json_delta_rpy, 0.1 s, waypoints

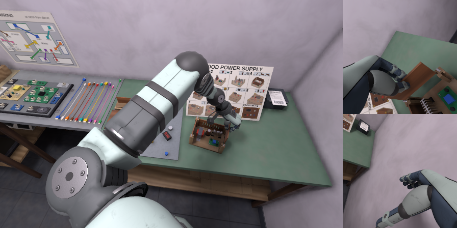R 332 -454 549, 0 0 -100, 100 0 0, 81, tips 13 -10 103, 18 89 104, 3 90 105, -11 90 102. L 583 136 137, 4 0 -100, -44 90 -2, 0, tips 12 -33 105, 20 -45 106, 6 -46 105, -8 -36 47. Base. Head 43 52. Camera 109 51 765, 45 42 -79, 69 -73 0

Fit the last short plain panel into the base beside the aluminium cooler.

{"right": {"position": {"x": 0.0, "y": 0.0, "z": 0.1}, "rotation": {"roll": 0.0, "pitch": -0.1, "yaw": 0.0}}, "left": {"position": {"x": 0.2, "y": 0.0, "z": -6.0}, "rotation": {"roll": 0.0, "pitch": 0.1, "yaw": 0.0}, "thumb": {"thumb_x": 1.2, "thumb_y": -9.4, "thumb_z": -3.4}, "index": {"index_x": -1.2, "index_y": 5.6, "index_z": -2.0}, "middle": {"middle_x": -0.4, "middle_y": 4.0, "middle_z": -1.8}, "ring": {"ring_x": 0.0, "ring_y": 0.7, "ring_z": 0.7}}, "base": {"forward": -0.1, "left": 0.3, "turn_left": 0.0}, "head": {"pan": -0.6, "tilt": 0.0}}
